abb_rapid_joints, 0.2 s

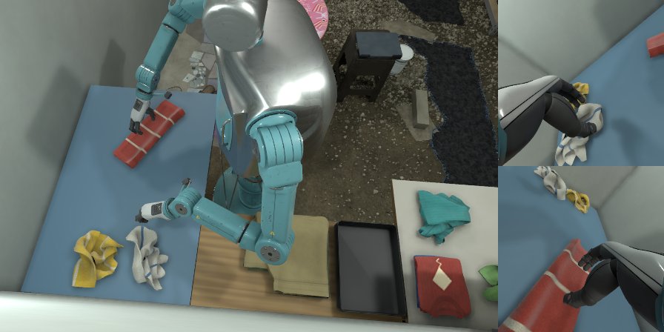R joints 36 51 -74 92 46 -27 10, 418 -221 74, 0 0 -100, 76 65 0, 64, tips 15 7 124, 21 86 125, 4 86 125. L joints 4 37 -35 115 1 -55 43, 416 197 143, 17 -2 -99, -98 14 -17, 48, tips 15 -15 125, 21 -78 126, 4 -78 126. Torso joints 438. Base. Camera 190 540 1213, -11 -39 -92, -97 24 2
T_ROB_R: MoveAbsJ [36.4,50.7,-73.7,92.3,45.9,-27.2,10.1], vmax, fine, tool0;
T_ROB_R: g_MoveTo 63.8;
T_ROB_R: Set_thumb [15.2,7.3,124.3];
T_ROB_R: Set_index [21.3,85.8,124.9];
T_ROB_R: Set_middle [3.8,86.4,125.1];
T_ROB_L: MoveAbsJ [4.1,36.8,-34.8,115.2,0.7,-55.3,42.7], vmax, fine, tool0;
T_ROB_L: g_MoveTo 47.8;
T_ROB_L: Set_thumb [15.3,-15.4,124.8];
T_ROB_L: Set_index [21.0,-78.1,125.6];
T_ROB_L: Set_middle [4.1,-78.3,125.6];
Set_torso [438.4];
Set_base [0.0,0.0,0.0];

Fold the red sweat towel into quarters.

T_ROB_R: MoveAbsJ [36.0,48.9,-74.9,88.6,46.8,-24.7,8.1], vmax, fine, tool0;
T_ROB_R: g_MoveTo 64.3;
T_ROB_R: Set_thumb [15.3,6.9,124.3];
T_ROB_R: Set_index [21.3,86.0,124.9];
T_ROB_R: Set_middle [3.9,86.6,125.1];
T_ROB_L: g_MoveTo 47.6;
T_ROB_L: Set_thumb [15.2,-15.2,125.0];
T_ROB_L: Set_index [21.0,-77.9,125.6];
T_ROB_L: Set_middle [4.1,-78.2,125.6];
